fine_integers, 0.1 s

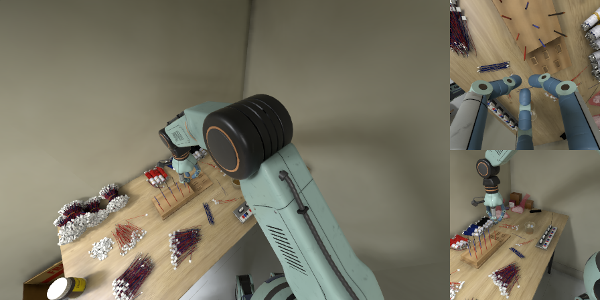R 436 344 178, -1 -4 -100, 93 -36 0, 14, tips 0 -14 146, 13 7 147, -13 8 147. Base. Camera 50 206 796, 65 -3 -76, -5 -100 0
43646,34427,17770,25680,17670,-456,1353,0,-1447,14642,1269,734,14657,-1306,770,14662,0,0,0

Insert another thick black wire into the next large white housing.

43323,40373,17569,27624,14706,-224,1346,0,-1456,14642,1309,708,14631,-1281,706,14597,-28,2,0
